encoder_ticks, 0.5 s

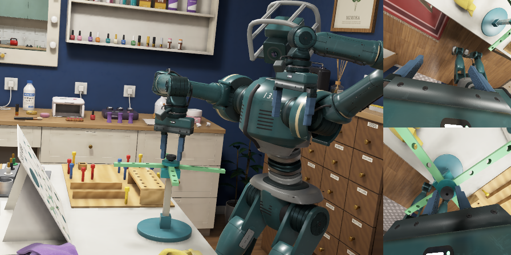R joints 98 3 -89 73 -83 94 -152, 476 53 243, 1 0 -100, 68 -73 0, 39. L joints 13 128 13 114 -45 96 -153, 297 349 418, 0 0 -100, 0 -100 0, 110. Torso joints 411. Base. Camera 1264 1336 603, -54 -82 -17, -84 54 10
3162,2079,1039,2880,1102,3113,317,39,2194,3507,2192,3347,1541,3139,303,110,411,0,0,2048

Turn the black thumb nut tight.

3160,2080,1041,2880,1101,3114,269,0,2194,3508,2193,3347,1541,3139,303,110,411,0,0,2048
